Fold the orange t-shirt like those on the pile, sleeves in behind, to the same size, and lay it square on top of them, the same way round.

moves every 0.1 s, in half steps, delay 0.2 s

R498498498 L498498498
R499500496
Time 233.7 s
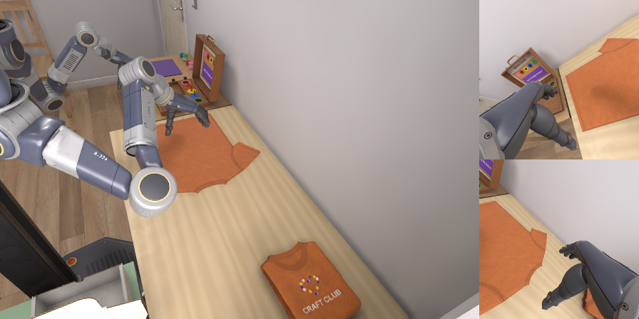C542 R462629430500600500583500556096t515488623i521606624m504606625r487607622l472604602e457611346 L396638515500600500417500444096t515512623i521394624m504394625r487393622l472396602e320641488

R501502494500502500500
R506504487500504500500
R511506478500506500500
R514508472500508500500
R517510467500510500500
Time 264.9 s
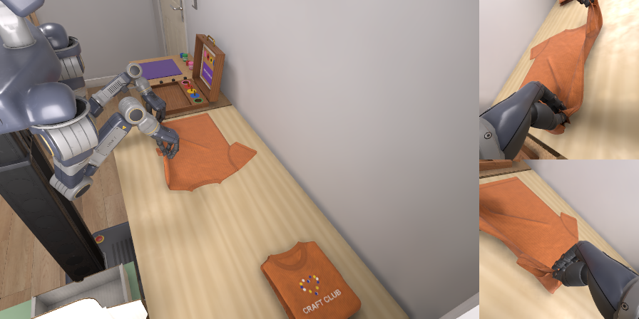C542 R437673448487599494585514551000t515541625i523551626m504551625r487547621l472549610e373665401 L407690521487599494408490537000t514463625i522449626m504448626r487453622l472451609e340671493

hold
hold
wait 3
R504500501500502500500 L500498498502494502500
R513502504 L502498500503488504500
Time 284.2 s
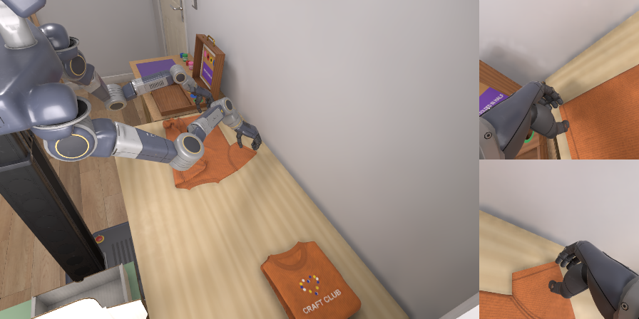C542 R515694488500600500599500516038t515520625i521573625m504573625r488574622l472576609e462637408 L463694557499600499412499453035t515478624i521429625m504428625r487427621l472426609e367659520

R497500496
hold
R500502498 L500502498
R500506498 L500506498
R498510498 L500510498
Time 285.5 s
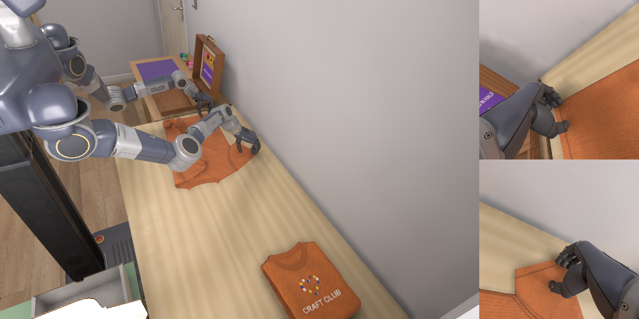C542 R515702488500600500599500516038t515520625i521573625m504573625r488574622l472576609e460639409 L463701557500600500412500453035t515478624i521429625m504428625r487427621l472426609e367660518

hold
R497506496t500506500i500497500m500496500r500496500l500495500 L500506500t500495500i500503501m500503501r500504500l501504500
R493506497i500496500m500495500r500495500 L502506500m500504501r500505500l501505500
R493506495t501506500r500495500l501495500 L502506500t500494500i500504500m500504500r500505500l500505500
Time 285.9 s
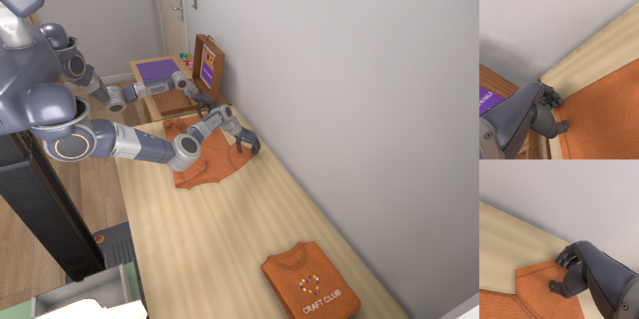C542 R515702488500600501599500516038t515520625i521573625m504573625r488574622l472576609e460639409 L463702557500600500412500453035t515479624i521429625m504429625r487428621l472426609e368660518

R495506495498502500500t501506500i500496500m500495500r500495500l501495500 L502506500t500495500i500506500m500505500r500505500l500505500
R495506495i500496500m500495500r500495500l500495500 L502506500t500495500i500506500m500505500r500505500l500505500
R493506497t500506499i500496500m500495500r500495500l500495500 L502506502t501495500i500506500m500505500r500505500l500505500
R493506497500500500500t500506499i500496500m500495500r500495500l500495500 L502506500t501495500i500506500m500505500r500505500l500505500
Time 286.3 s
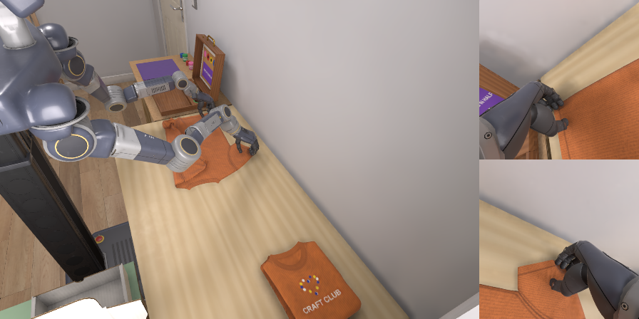C542 R514702488500600500599500516027t515526625i521568625m504567625r488567622l473569609e460640409 L464701557500600500412500453024t514473625i521435626m504434625r487434621l472433609e368660519

R495506495i500496500m500495500r500495500l500495500 L502506500t500495500i500506500m500505500r500505500l500505500
R495506495t501504500i500496500m500495500r500495500l500495500 L502506500t500494499i500506499m500505500r500505500l500505500
R493506495i500496500m500495500r500495500l500495500 L502506500t500494499i500507499m500505500r500505500l500505500
R492506497t500503500i500496500m500495500r500495500l500495500 L502506500t500494500i500506500m500505500r500505500l500506500
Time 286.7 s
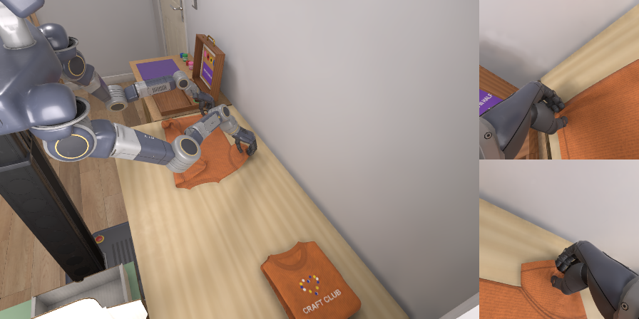C542 R513702487500600500599500516015t515531624i521563625m504560625r488561622l472562609e460640408 L465701558500600500412500453013t515469625i521442626m504441625r487441622l472439609e369659519

R492506497t500504500i500496500m500495500r500495500l500495500 L500506502m500504500r500505500l500506500
Ri500496500m500495500r500495500l500495500 L500506500t501494500i500505500m500504501r500505500l500506500
Rt501503500i500496500m500495500r500495500l500495500 Lt500498499i500506498m500504500r500505500l501506500
Rt500504500i500496500m500495500r500495500l500494500 Lm500505500r500505500
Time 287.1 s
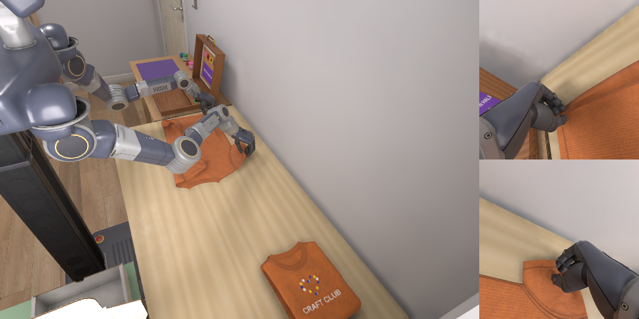C542 R512702487500600500599500516006t515536624i521559625m504554625r488555622l472556609e460641408 L466701558500600500412500453004t515466625i521447626m504447625r487447622l472446609e370659519

Rt500504500i500496500m500495500r500495500 Lt500494498i499502499m500501499
R497506496t500505500i500496500m500495500l501497500 Lt501488497i499504499m500501499
Ri500495500m500499500 Lt502483495i499507497m500501498
Rt501502499i500495499 Lt502481494i499509496m500503498
